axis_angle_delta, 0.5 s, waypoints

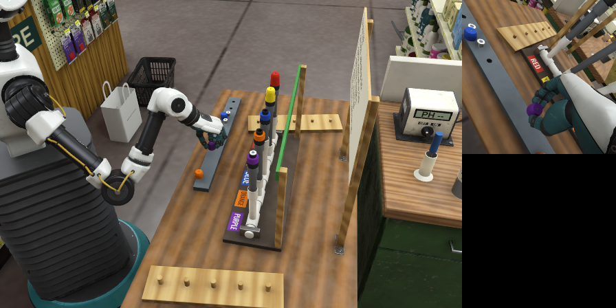R 506 -357 80, 1 0 -100, 98 -22 1, 19, tips 15 29 124, 24 64 125, 6 62 126, -10 41 58, -22 41 53. Base. Camera 89 -1279 906, 35 67 -65, 87 -49 -3

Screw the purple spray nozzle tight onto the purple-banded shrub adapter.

position: 1.6 -6.7 10.5; rotation: -0.23 -0.94 -0.26 1.9; gripper: 0.4; thumb: 0.1 1.2 -0.3; index: 0.0 -0.5 -0.2; middle: 0.0 -0.6 -0.2; ring: -0.1 0.2 -0.2; little: 0.0 0.1 -0.1
base: 0.0 0.0 0.0
